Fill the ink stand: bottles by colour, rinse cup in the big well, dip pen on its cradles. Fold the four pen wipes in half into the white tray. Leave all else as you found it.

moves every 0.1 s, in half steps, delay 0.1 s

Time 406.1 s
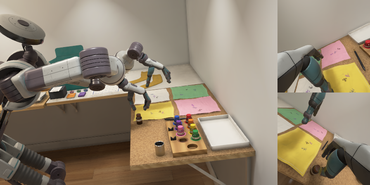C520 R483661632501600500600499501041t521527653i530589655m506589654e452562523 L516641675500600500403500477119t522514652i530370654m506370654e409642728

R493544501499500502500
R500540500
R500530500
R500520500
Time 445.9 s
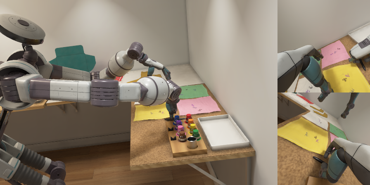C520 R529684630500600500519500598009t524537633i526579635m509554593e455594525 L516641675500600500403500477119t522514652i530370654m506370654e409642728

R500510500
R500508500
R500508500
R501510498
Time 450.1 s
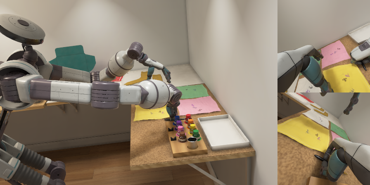C520 R529689630500600501519500598000t524544633i527570635m509554586e455597526 L516641675500600500403500477119t522514652i530370654m506370654e409642728

Rm500500496
hold
Rm500501498
R500502500
hold
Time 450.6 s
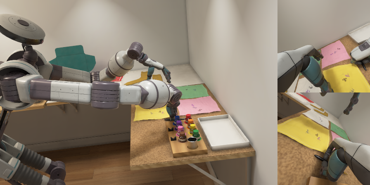C520 R529689630500600501519500598000t524544633i527570635m509555581e455597526 L516641675500600500403500477119t522514652i530370654m506370654e409642728

hold
R500504500
hold
hold
R500502500
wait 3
R500500500
R500496500
R500488500
R500484500
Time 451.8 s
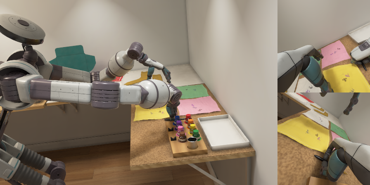C520 R529688630500600500519500598000t524544633i527570635m509555581e455597526 L516641675500600500403500477119t522514652i530370654m506370654e409642728

R500480500
R500480500
R501480498
R501482498
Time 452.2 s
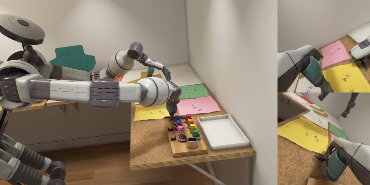C520 R529684631500600500519500598000t524544633i527570635m509555581e455595525 L516641675500600500403500477119t522514652i530370654m506370654e409642728

hold
hold
R499500502
hold
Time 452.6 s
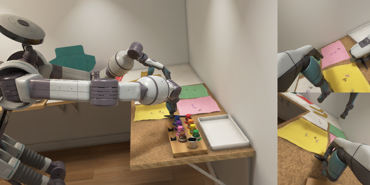C520 R529683630500600500519500598000t524544633i527570635m509555581e455593525 L516641675500600500403500477119t522514652i530370654m506370654e409642728

hold
hold
R496496500t501504498i501496498m500501499
R491490500
R484482502m500501498
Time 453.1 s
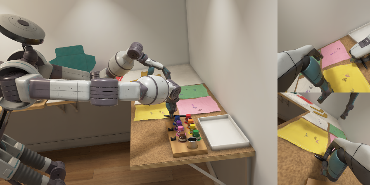C520 R529682630500600500519500598000t524544633i527570635m509555581e455593525 L516641675500600500403500477119t522514652i530370654m506370654e409642728

R477478503500502500500i501496498
R467476500501506498500
R457474498501512498500
R446476493503522497500
